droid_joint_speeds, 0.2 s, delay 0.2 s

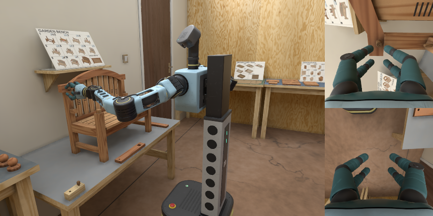R joints -61 50 85 134 89 -115 5, 215 -470 298, 0 0 -100, 100 -1 0, 44, tips 19 -30 131, 19 30 131, -19 30 131, -19 -30 131. L joints 48 70 -47 102 -2 -28 78, 673 388 434, 100 3 1, 1 0 -100, 21, tips 19 18 131, 19 -19 132, -19 -19 131, -19 18 131. Torso joints 597. Base. Camera -411 1147 648, 49 -83 -27, -86 -50 -3

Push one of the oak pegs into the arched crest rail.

[0.00, 0.00, 0.00, 0.00, 0.00, 0.00, 0.00, 0.61, 0.000, 0.000, 0.000, 0.000, 0.000, 0.000, 0.000, 0.000, 0.000, 0.000, 0.000, 0.000, 0.00, 0.00, 0.00, 0.00, 0.00, 0.00, 0.00, 0.87, 0.000, -0.020, 0.000, 0.000, 0.029, -0.005, 0.000, 0.022, 0.000, 0.000, -0.026, 0.000, 0.000, 0.000, 0.000, 0.00]
